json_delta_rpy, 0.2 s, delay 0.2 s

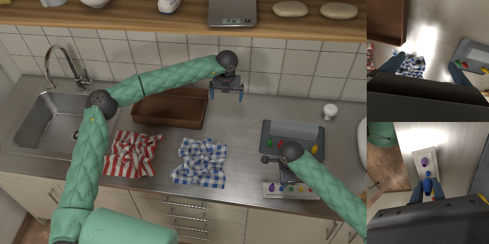R 573 -399 94, 1 -1 -100, 99 13 0, 24. L 876 -136 218, 0 0 -100, 0 -100 0, 110. Base. Camera -120 -258 1351, 58 20 -79, 20 -98 -10

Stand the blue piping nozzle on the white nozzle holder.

{"right": {"position": {"x": 0.8, "y": -1.0, "z": -23.7}, "grip": 0.18}, "left": {"position": {"x": -0.3, "y": 0.1, "z": 0.3}}}
